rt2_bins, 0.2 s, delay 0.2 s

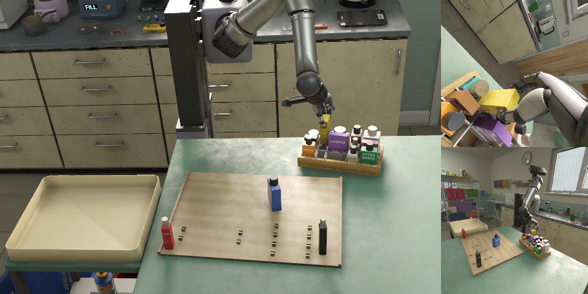R 363 -338 127, 25 -7 -97, 23 97 -2, 40, tips 13 11 105, 20 64 105, 5 64 105, -8 35 51. Base. Camera 268 -1876 1102, -13 81 -57, 99 10 -8

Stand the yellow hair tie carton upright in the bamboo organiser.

0 128 128 123 128 128 128 177 128 128 128 128 128 128 128 128 128 128 128 128 128 128 128
